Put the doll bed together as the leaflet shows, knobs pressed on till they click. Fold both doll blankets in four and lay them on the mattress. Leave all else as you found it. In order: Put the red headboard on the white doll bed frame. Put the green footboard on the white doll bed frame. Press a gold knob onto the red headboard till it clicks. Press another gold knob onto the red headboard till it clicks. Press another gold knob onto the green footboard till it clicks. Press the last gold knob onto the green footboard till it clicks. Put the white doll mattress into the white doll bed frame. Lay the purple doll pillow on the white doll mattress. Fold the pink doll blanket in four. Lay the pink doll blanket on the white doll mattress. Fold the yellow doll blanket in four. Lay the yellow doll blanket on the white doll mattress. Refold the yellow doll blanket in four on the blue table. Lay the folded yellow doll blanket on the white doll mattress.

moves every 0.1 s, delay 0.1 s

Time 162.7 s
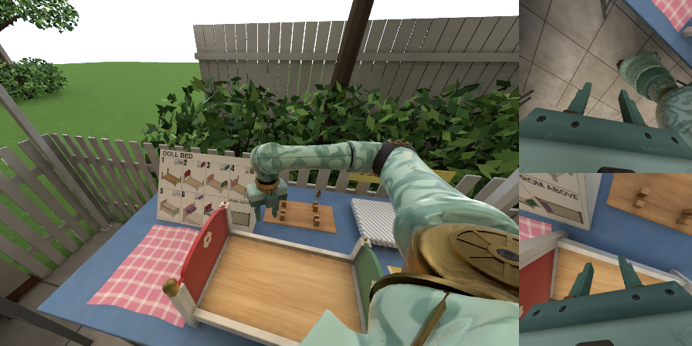C535 R508613342500600500594500533045e579555334 L395579226500600500598500518050e382551160 E461535

hold
R513504512500487498500
R527508524500474496503
R532510527499470495500
R530509527500470495500
R527509525500469495500
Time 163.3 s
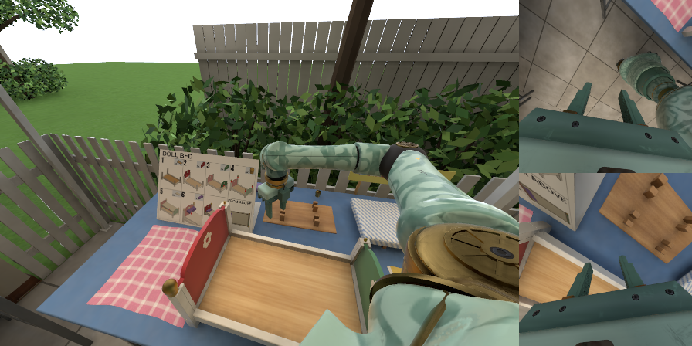C535 R518617351505600500577496564048e584555332 L395579226500600500598500518050e382551160 E461535

R527509524500469495500
R532510529500469495500
R537511533500470494503
R536511533500470494500
R532510531500469495500
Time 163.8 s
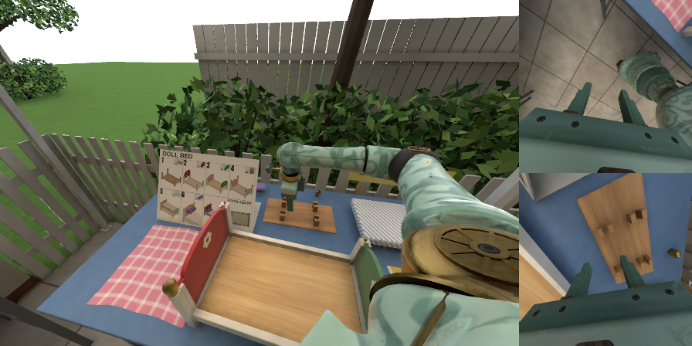C535 R533622366513599505534491594052e589557329 L395579226500600500598500518050e382551160 E461535

R531510529500469495500
R531510530501469495500
R534511533501469495500
R536511535500469495500
R532510531500470496500
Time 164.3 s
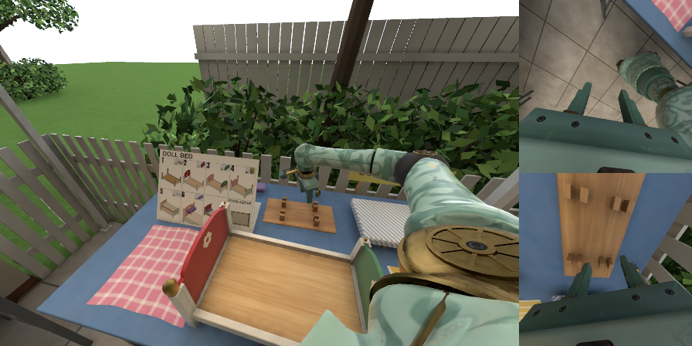C535 R553629385517597514470492595051e592558327 L395579226500600500598500518050e382551160 E461535

R526509526500469496503
R525508526501469495500
R526508527501469495500
R527509528500469495500
R526509526500472496500
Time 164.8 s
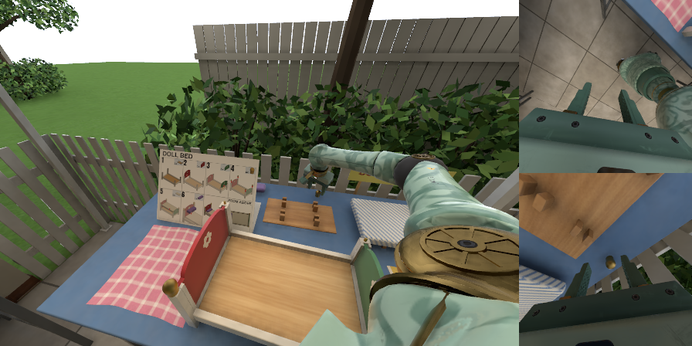C535 R567633399516596522426497567054e593560327 L395579226500600500598500518050e383551160 E461535

R515505517501483498500
R504501506501493499500
hold
R500500500501500500500
R500500500
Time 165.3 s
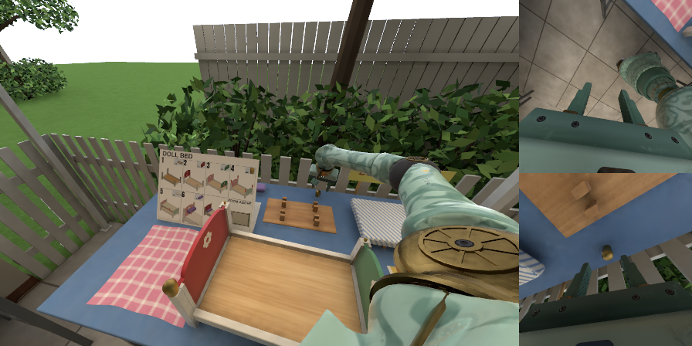C535 R574636407513596526410501544054e591562327 L395579226500600500598500518050e383551160 E461535

hold
hold
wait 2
R502518505500500500492e489506505
R503535510500500500489
R503535511
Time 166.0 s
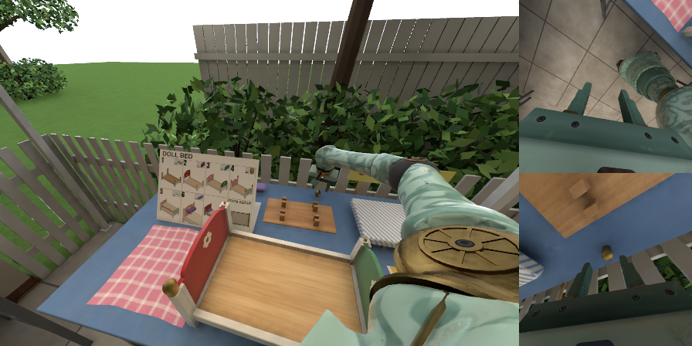C535 R575639408513596526410500544046e589563328 L395579226500600500598500518050e382551160 E461535

R503527507
R502515503
hold
hold
R500501500500500500460
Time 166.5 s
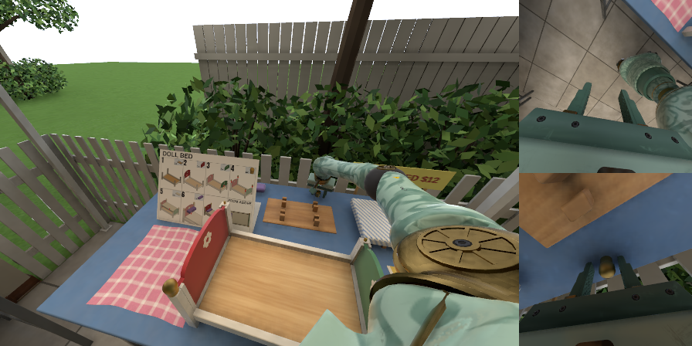C535 R576650411513596526410500544043e580570331 L395579226500600500598500518050e383551160 E461535

R500501500500500500460
R501501500500500500471
hold
hold
hold
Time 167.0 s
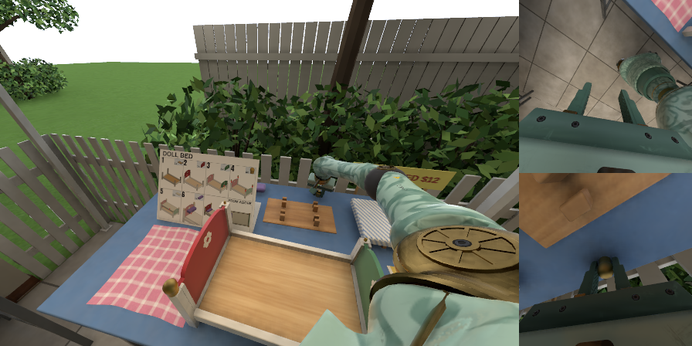C535 R576650411513596527410499544024e580570331 L395579226500600500598500518050e383551160 E461535

R494483496
R485467490500499500500
R471464481500498500500
R458470473499497500500
R451474469499496500500
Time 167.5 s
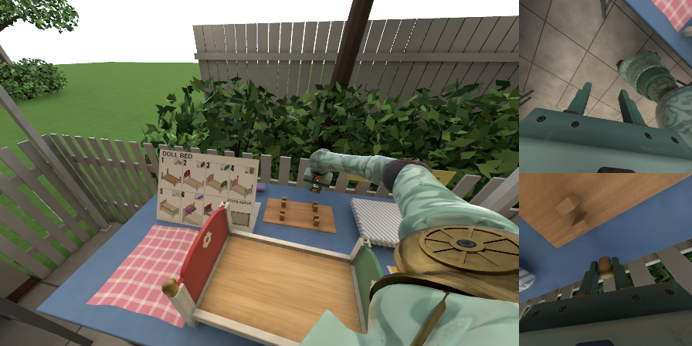C535 R566639405512595528409500542024e588564329 L395579226500600500598500518050e382551160 E461535

R451475469499496500500
R451474469499496500500
R450474468499496500500
R450474468499497501500
R450475469499497500500e487496508
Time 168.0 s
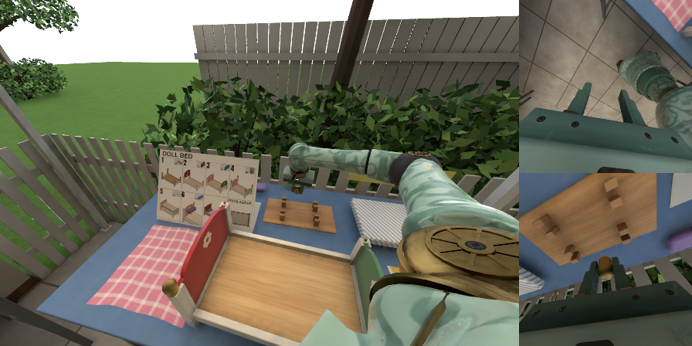C535 R540625388511595528406500535024e590559328 L395579226500600500598500518050e382551160 E461535

R450475469500496500500e481496511
R450474468500496500500
R450474467499497500500
R450474468499497500500
R450474468500496500500
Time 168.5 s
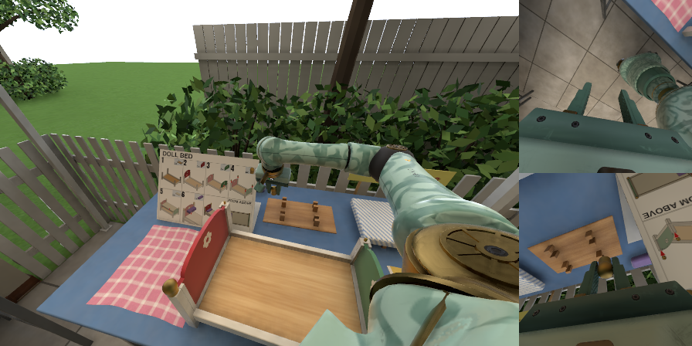C535 R514611371509595528404500530024e580558334 L395579226500600500598500518050e382551160 E461535

R450474468500496500500
R450474468500496500500
R451474469500496500500
R451475469499496500500
R454477470499497500500
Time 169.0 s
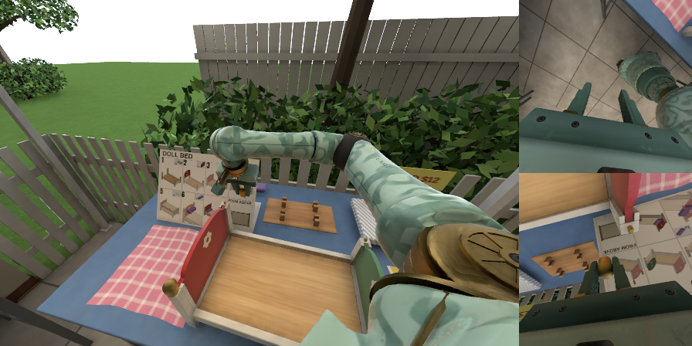C535 R487598353507595529403500522024e557553340 L395579226500600500598500518050e383551160 E461535

R470489479500498500500
R487501490
R496505497
hold
hold
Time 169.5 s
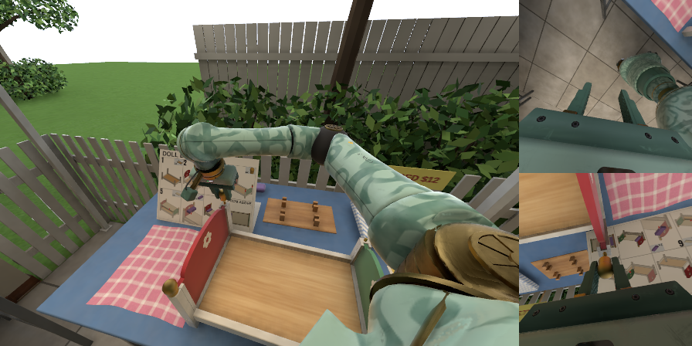C535 R475595346506596529402500520024e543548340 L395579226500600500598500518050e382551160 E461535

hold
hold
hold
R500502501
R500504502
R501505502
